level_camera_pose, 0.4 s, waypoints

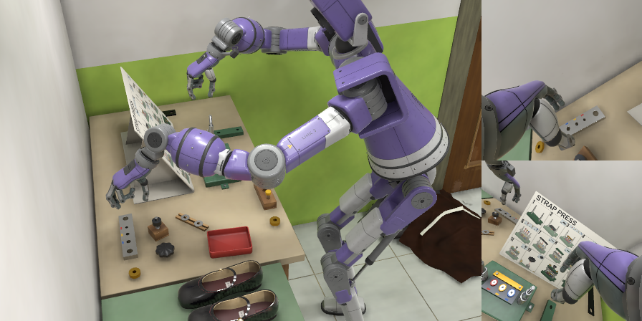R -159 931 1632, 1 100 -2, -97 0 -24, 24, tips 15 20 125, 15 74 126, 6 43 74, -10 40 66. L -340 1025 1220, 0 100 0, 96 -1 29, 62, tips 15 -8 124, 24 -86 125, 7 -85 125, -10 -40 66. Base. Camera 1155, -2 59 80, 100 3 0
R460733658501600498403500476024t500500500i500500500m500500500r500500500 L415756555500600500596499529062t500500500i500500500m500500500r500500500 B500500500

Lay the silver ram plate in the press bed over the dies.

R460733658500600500403500476024t500499500 L409772552499600500597501525055t500495500i500505500m500504500r500499499
